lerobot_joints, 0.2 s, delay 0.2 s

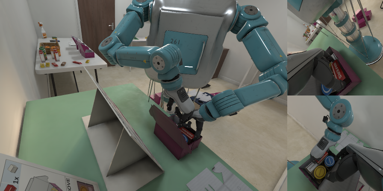R joints 57 14 -63 87 66 -80 10, 412 15 167, -39 -9 -92, 50 82 -29, 32, tips 15 14 125, 15 79 125, 6 43 74. L joints 53 29 -76 87 87 -71 -88, 375 86 58, 15 0 -99, 69 72 10, 48, tips 14 -5 124, 15 -90 125, 6 -45 64. Torso joints 401. Base. Camera 823 -45 465, -85 -15 -51, -23 97 10
{"right_j1.pos": 57.1, "right_j2.pos": 14.0, "right_j3.pos": -63.2, "right_j4.pos": 86.8, "right_j5.pos": 65.7, "right_j6.pos": -80.4, "right_j7.pos": 9.6, "right_grip.pos": 33, "right_thumb_x.pos": 15.3, "right_thumb_y.pos": 14.3, "right_thumb_z.pos": 124.9, "right_index_x.pos": 14.9, "right_index_y.pos": 78.8, "right_index_z.pos": 125.5, "right_middle_x.pos": 6.4, "right_middle_y.pos": 43.3, "right_middle_z.pos": 73.8, "left_j1.pos": 52.9, "left_j2.pos": 29.2, "left_j3.pos": -76.4, "left_j4.pos": 86.5, "left_j5.pos": 86.5, "left_j6.pos": -70.6, "left_j7.pos": -88.1, "left_grip.pos": 50, "left_thumb_x.pos": 13.8, "left_thumb_y.pos": -4.5, "left_thumb_z.pos": 124.2, "left_index_x.pos": 14.7, "left_index_y.pos": -89.8, "left_index_z.pos": 125.2, "left_middle_x.pos": 6.3, "left_middle_y.pos": -44.7, "left_middle_z.pos": 64.4, "t1.pos": 400.9, "forward.pos": 0.0, "left.pos": 0.0, "turn_left.pos": 0.0}

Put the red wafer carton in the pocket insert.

{"right_j1.pos": 57.2, "right_j2.pos": 14.0, "right_j3.pos": -63.2, "right_j4.pos": 86.8, "right_j5.pos": 65.7, "right_j6.pos": -80.4, "right_j7.pos": 9.6, "right_grip.pos": 33, "right_thumb_x.pos": 15.2, "right_thumb_y.pos": 14.1, "right_thumb_z.pos": 124.9, "right_index_x.pos": 14.9, "right_index_y.pos": 78.2, "right_index_z.pos": 125.5, "right_middle_x.pos": 6.4, "right_middle_y.pos": 43.3, "right_middle_z.pos": 73.9, "left_j1.pos": 52.9, "left_j2.pos": 29.2, "left_j3.pos": -76.4, "left_j4.pos": 86.7, "left_j5.pos": 86.3, "left_j6.pos": -70.6, "left_j7.pos": -87.9, "left_grip.pos": 53, "left_thumb_x.pos": 13.9, "left_thumb_y.pos": -1.6, "left_thumb_z.pos": 124.1, "left_index_x.pos": 15.0, "left_index_y.pos": -92.2, "left_index_z.pos": 125.0, "left_middle_x.pos": 6.3, "left_middle_y.pos": -44.7, "left_middle_z.pos": 64.3, "t1.pos": 400.8, "forward.pos": 0.0, "left.pos": 0.0, "turn_left.pos": 0.0}
